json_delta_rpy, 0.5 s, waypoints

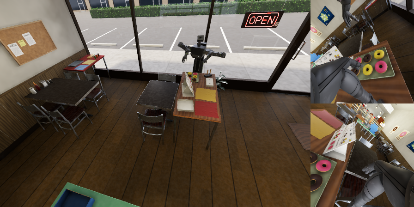R 588 -29 306, 0 0 -100, 100 0 0, 81, tips 13 -10 103, 18 89 104, 3 90 105, -11 90 102, -24 88 86. L 382 283 255, -5 3 -100, -78 62 6, 81, tips 13 11 103, 20 -89 104, 5 -90 105, -8 -34 56, -18 -33 50. Base. Camera 2808 1018 1401, -57 -48 -67, -60 80 -6

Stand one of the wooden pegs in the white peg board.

{"right": {"position": {"x": -0.1, "y": 0.1, "z": 0.5}, "rotation": {"roll": 0.1, "pitch": 0.0, "yaw": 0.0}}, "left": {"position": {"x": -37.0, "y": 139.7, "z": -8.3}, "rotation": {"roll": -1.6, "pitch": -3.2, "yaw": 8.6}, "thumb": {"thumb_x": 0.0, "thumb_y": -0.2, "thumb_z": 0.1}, "index": {"index_x": 0.1, "index_y": 0.0, "index_z": 0.0}, "middle": {"middle_x": -0.5, "middle_y": 0.0, "middle_z": 0.0}, "ring": {"ring_x": 0.0, "ring_y": 0.2, "ring_z": 0.3}, "little": {"little_x": 0.2, "little_y": 0.0, "little_z": -0.1}}}
